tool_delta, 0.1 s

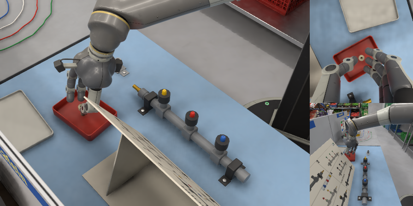R -168 803 694, -32 95 -3, -31 -7 95, 20, tips 0 -22 176, 30 18 178, 0 21 178, -30 18 177. Camera 865, 2 76 65, 100 -3 0

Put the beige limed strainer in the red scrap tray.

R510503459500500500518t500489500i500512500m500509500r500512501
